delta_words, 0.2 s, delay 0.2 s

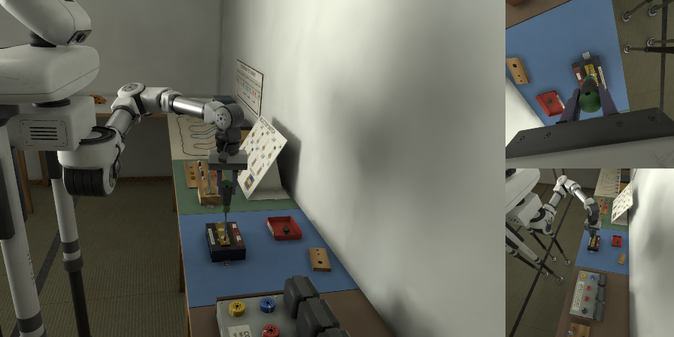R -46 477 1020, 1 100 -1, -99 1 -15, 31. Base. Camera 709, 2 37 93, 100 -7 0

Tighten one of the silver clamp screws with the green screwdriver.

R left 1 near 1 ccw 52 close 9
